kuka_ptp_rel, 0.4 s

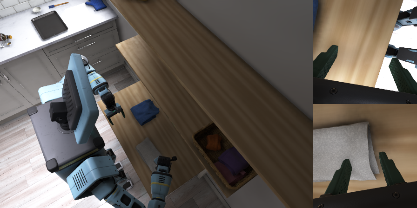R joints 41 61 -59 115 63 -78 41, 334 -299 846, -1 11 -99, 12 -99 -11, 49. L joints 80 57 -108 137 60 -54 1, 248 147 903, 1 -37 -93, -100 -9 3, 90. Torso joints 516. Base. Camera 158 -553 2236, 26 43 -87, 85 -53 -1

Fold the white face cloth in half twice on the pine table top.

R: PTP_REL {A1 -1.34, A2 -1.59, A3 -0.91, A4 -2.21, A5 -2.00, A6 1.75, A7 -0.43}
